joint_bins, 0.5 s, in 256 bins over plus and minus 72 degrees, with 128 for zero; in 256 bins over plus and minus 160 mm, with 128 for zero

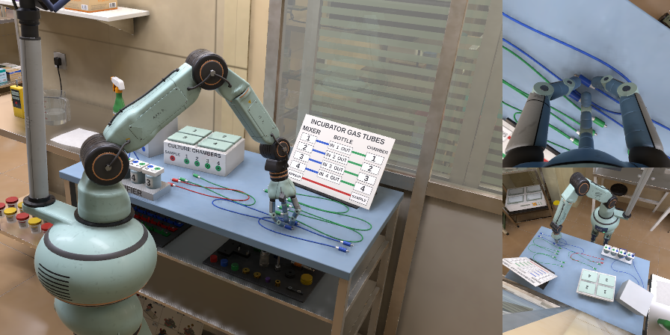R joints 37 42 99 -20 28 -108, 403 -381 29, -1 -25 -97, 2 97 -25, 20, tips 0 -18 147, 15 9 147, -15 9 146. Torso joints 313. Base. Camera -963 -969 897, 80 43 -42, 49 -87 5

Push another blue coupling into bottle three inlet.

128 130 127 127 127 129 36 128 128 128 128 128 128 128 128 128 128 128 128 128
